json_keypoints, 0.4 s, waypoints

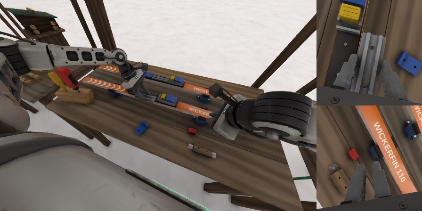R 371 -69 192, 45 22 -87, 88 -25 39, 13. L 430 238 125, 2 -48 -87, -100 -3 0, 39. Base. Head 23 52. Camera 110 29 518, 57 24 -78, 39 -92 0
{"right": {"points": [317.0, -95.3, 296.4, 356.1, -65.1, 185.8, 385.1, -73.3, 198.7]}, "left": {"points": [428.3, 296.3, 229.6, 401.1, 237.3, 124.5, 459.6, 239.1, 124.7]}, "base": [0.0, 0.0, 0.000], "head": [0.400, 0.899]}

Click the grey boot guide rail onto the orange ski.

{"right": {"points": [317.0, -95.3, 296.4, 356.0, -65.0, 185.8, 385.1, -73.2, 198.7]}, "left": {"points": [443.7, 296.4, 227.6, 422.9, 237.7, 122.5, 468.6, 239.0, 122.6]}, "base": [-0.1, 0.0, 0.000]}
